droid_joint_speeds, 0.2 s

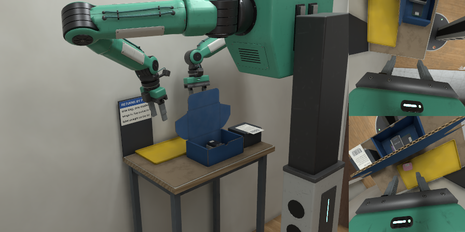R joints 81 20 -110 95 91 -67 -90, 496 -23 216, -20 5 -98, 27 96 0, 50. L joints 94 66 -129 129 73 -51 -25, 391 274 249, 1 -21 -98, -100 0 -1, 60. Torso joints 922. Base. Camera -746 1044 699, 76 -57 -32, -61 -79 -4

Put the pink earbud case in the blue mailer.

[-0.43, -0.19, -0.15, -0.49, -0.22, 0.24, -0.26, 0.54, -0.01, 0.00, 0.00, -0.01, -0.01, 0.01, 0.00, 0.45, 0.006, 0.000, 0.000, 0.00]
